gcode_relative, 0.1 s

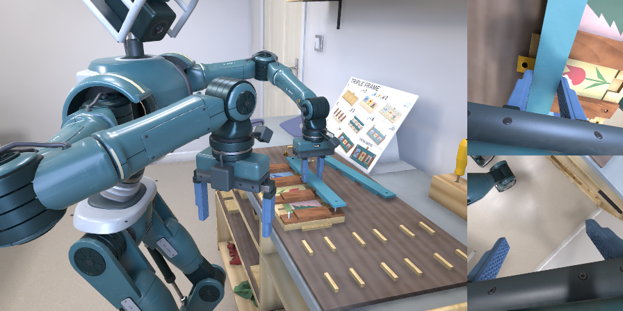R 300 -331 194, 0 0 -100, 94 -34 0, 110. L 475 129 67, 1 0 -100, -95 -33 -1, 36. Base. Camera 368 -844 515, -12 92 -36, 99 12 -2

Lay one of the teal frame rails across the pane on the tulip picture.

T2 G91 G1 X0.0 Y0.0 Z-1.0 A0.0 B0.0 C0.0 S27.2
